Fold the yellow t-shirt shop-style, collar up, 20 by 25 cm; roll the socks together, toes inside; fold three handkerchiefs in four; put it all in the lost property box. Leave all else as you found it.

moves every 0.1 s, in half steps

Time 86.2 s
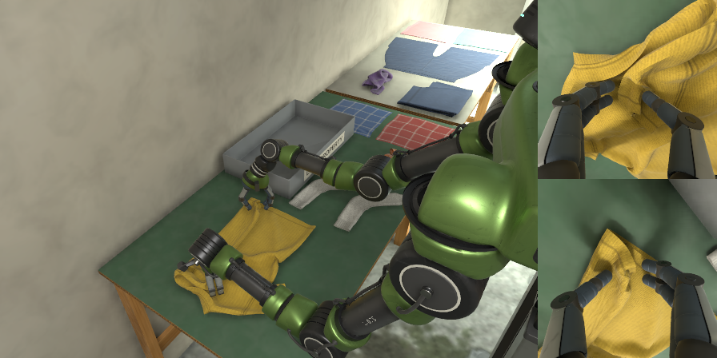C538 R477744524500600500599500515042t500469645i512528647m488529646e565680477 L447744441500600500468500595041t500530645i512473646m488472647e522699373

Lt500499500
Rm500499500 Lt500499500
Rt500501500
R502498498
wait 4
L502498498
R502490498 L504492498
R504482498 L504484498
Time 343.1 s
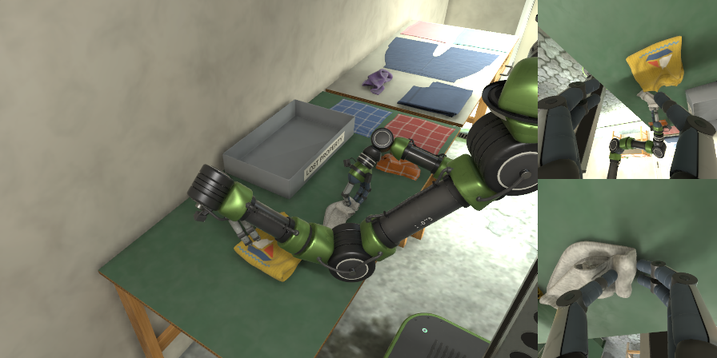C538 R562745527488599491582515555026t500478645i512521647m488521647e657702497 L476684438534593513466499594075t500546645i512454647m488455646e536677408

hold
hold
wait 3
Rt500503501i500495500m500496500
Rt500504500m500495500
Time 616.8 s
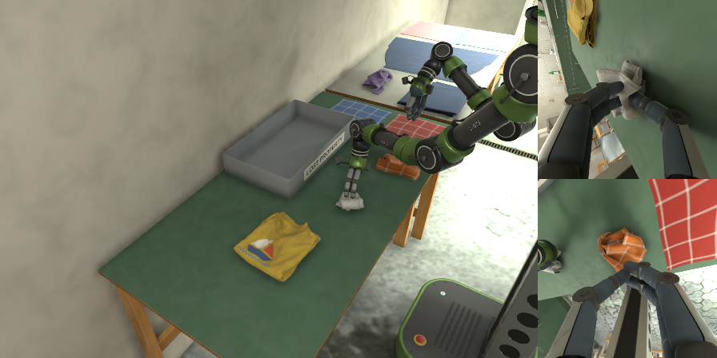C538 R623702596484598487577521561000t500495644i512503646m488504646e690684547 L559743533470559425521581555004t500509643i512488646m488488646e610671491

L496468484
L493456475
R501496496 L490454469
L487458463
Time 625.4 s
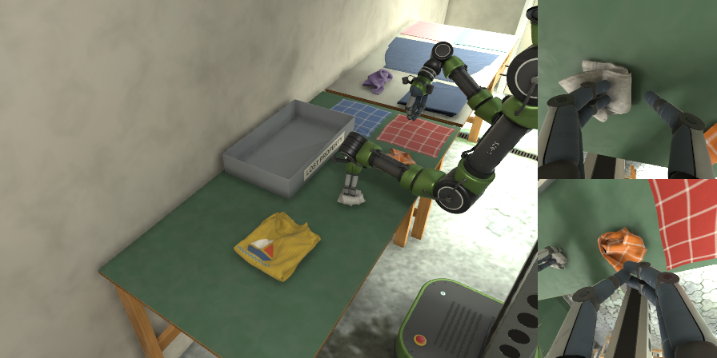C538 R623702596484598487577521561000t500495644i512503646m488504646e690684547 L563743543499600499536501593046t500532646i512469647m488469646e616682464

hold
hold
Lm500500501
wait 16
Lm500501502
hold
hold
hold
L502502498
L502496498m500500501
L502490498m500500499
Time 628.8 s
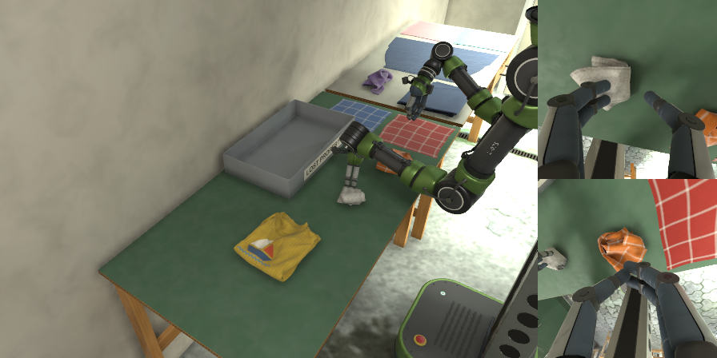C538 R623702596484598487577521561000t500495644i512503646m488504646e690684547 L563732543500600500536500593046t500532646i512469647m488469647e616682464

L502422498
L502440498
L500464498
hold
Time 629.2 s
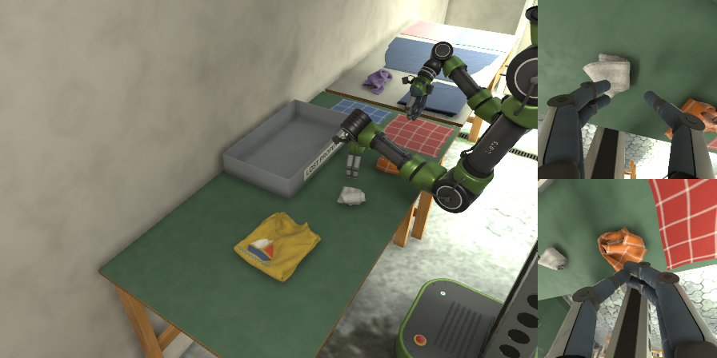C538 R623702596484598487577521561000t500495644i512503646m488504646e690684547 L563722543500600500536500593046t500532646i512469647m488469647e616681464

hold
hold
hold
B500497500
B500488500
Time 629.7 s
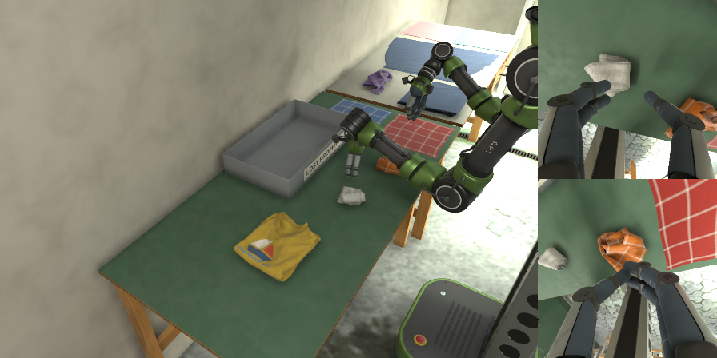C538 R623702596484598487577521561000t500495644i512503646m488504646e690684547 L563721543500600500537500593046t500532646i512469647m488469647e616681465

B500475500
B500462500
B500451500
B500443499
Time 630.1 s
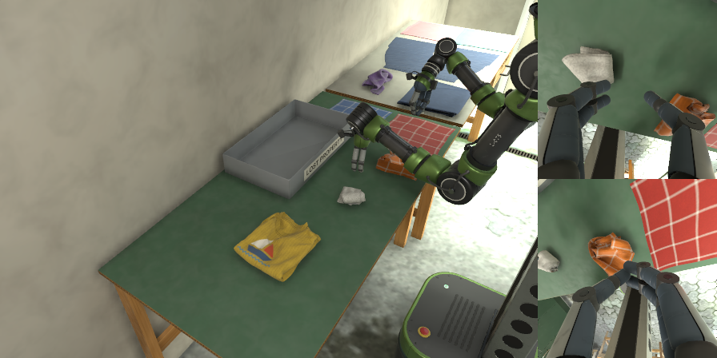C538 R631702607484598488577520561000t500495644i512503646m488504646e698684559 L571722553500600500536500593046t500532646i512469647m488469647e624681476

B500438499
B500437499
B500438500
B500443500
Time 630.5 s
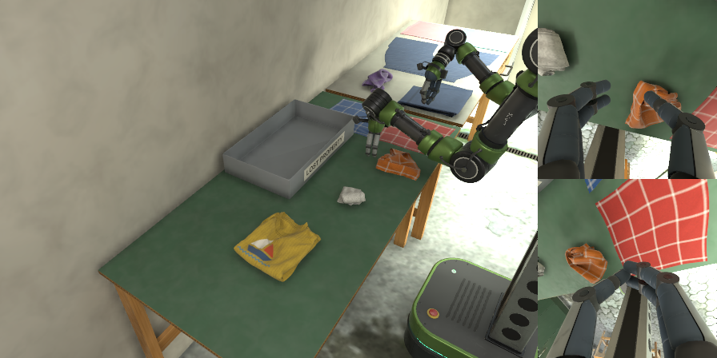C538 R647702628484598487577521561000t500495644i512503646m488504646e714684579 L587721575500600500537500593046t500532646i512469647m488469647e639681497

B500449500
B500459500
B500470500
B500484500
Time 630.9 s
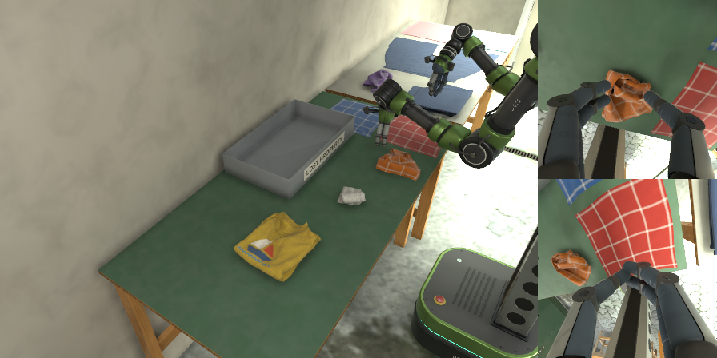C538 R658702643483598487577521561000t500495644i512503646m488504646e724684593 L598721590499600499537501593046t500532646i512469647m488469647e650681511

hold
hold
hold
hold
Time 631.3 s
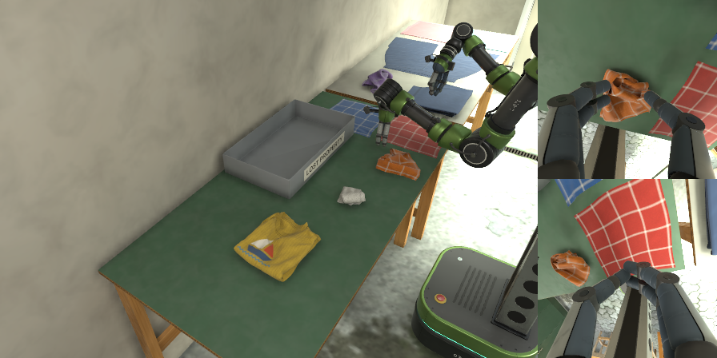C538 R658702643484598488577520561000t500495644i512503646m488504646e725684594 L597722589500600500537500593046t500532646i512469647m488469647e650681512

hold
hold
hold
hold
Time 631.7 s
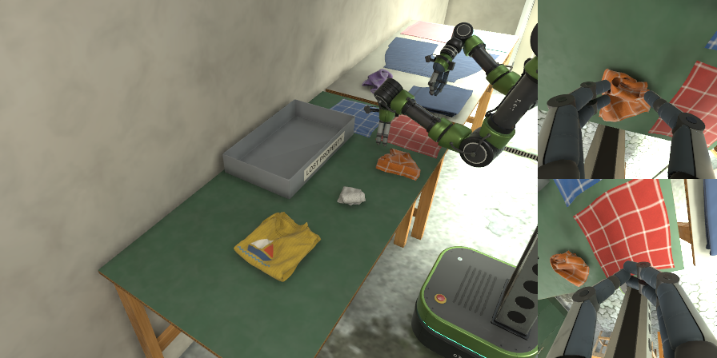C538 R658702644484598487577521561000t500495644i512503646m488504646e725684594 L598722590500600500537500593046t500532646i512469647m488469647e650681512

hold
R494500487499498504500 L524500467500506500500t500495499i500504500m500504500
R487504479495494511500t500494501i500506501m500506501 L548502437500512500500t500494499i500510500m500510500
R482506472494492515500t500482501i500518501m500518501 L568506417500516500500t500494500i500505500m500505500
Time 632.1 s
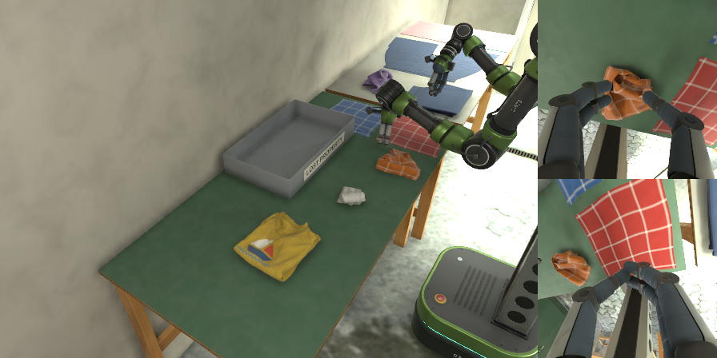C538 R657703642482597486576522561000t500495645i512504646m488505646e726684594 L601722586500600500539500592040t500529645i512472647m488472647e653682509

R482506468494492517500t500476501i500523500m500520501 L571510412500518500500t500495500i500505500m500505500
R481506466494492517500t500478500i500522499m500521500 L566514419500518500500t500496500i500504500m500504500
R480506468494492517500t500487500 L561518428500518498500t500498500i500502500m500502500
R478506469494492517500i500508500 L555522440500518498500t500494498i500506499m500506499
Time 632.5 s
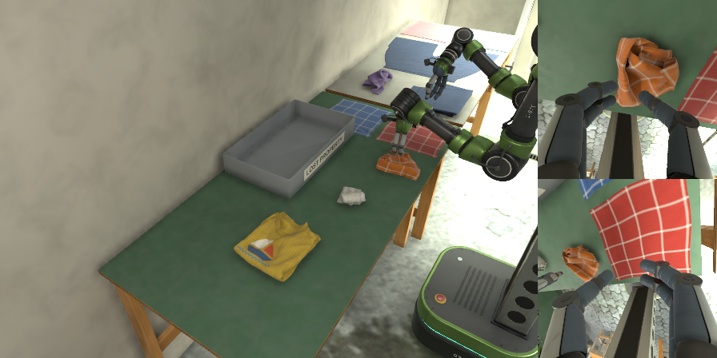C538 R654704637474595482570531564040t500470646i512527646m488527647e727684591 L611724573499600500548500588029t500524645i512478647m488478647e663684498

R478508471492492517500 L550526451500518498500t500498500i500502500m500502500
R480508468492492517500 L547540458500514500500t500493499i500505499m500505499
R480506468492492517500 L544554464t500501501i500499500m500499500
R482506468494492517500 L539570471
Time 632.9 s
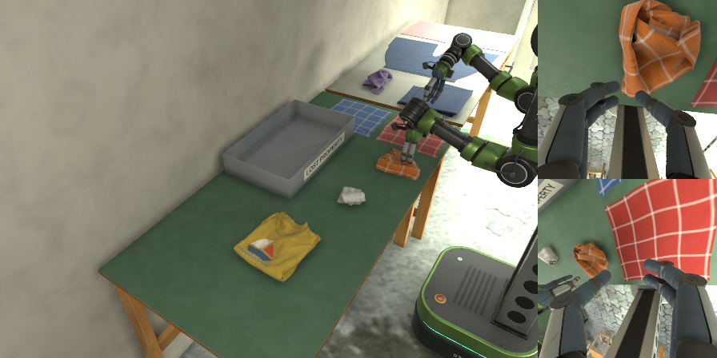C538 R650705632466591477564540566044t500469646i512530647m488530646e728684589 L619730566500600500555500583021t500519645i512481646m488481646e671684491

R480506468494492517500 L529574478
R480508468494492517500 L518566486
R480508468494492517500 L509554493
R480506468494492517500 L504540498
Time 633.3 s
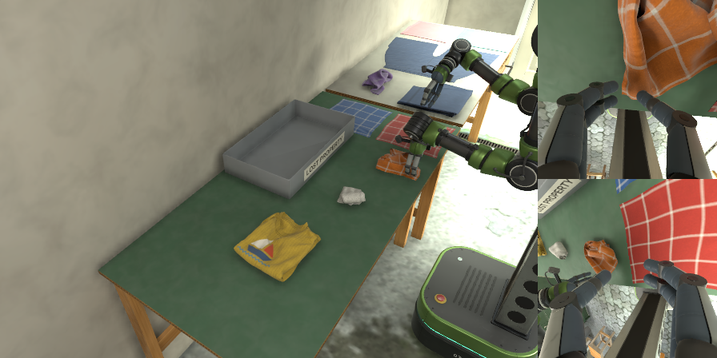C538 R646706627459587473557548567045t500469646i512530647m488530646e730684587 L623741563500600500555500583025t500522645i512479646m488479646e674684487

R480506468492492517500 L502532500
R480506468492492517500 L502528500
R480506470494492515500 L502524498
R487504479495494511500 L500516498
